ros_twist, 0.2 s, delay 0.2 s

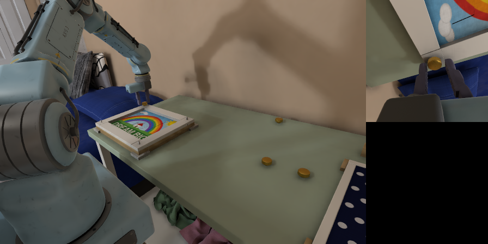R 523 381 57, 0 0 -100, -98 17 0, 31. Base. Camera 46 -381 341, 60 67 -42, 71 -70 -10

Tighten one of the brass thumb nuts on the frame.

twist: {linear: {x: -0.013, y: 0.024, z: -0.001}, angular: {x: 0.00, y: 0.00, z: 2.07}}
gripper: {position: 0.031}
cmd_vel: {linear: {x: 0.000, y: 0.000}, angular: {z: 0.00}}
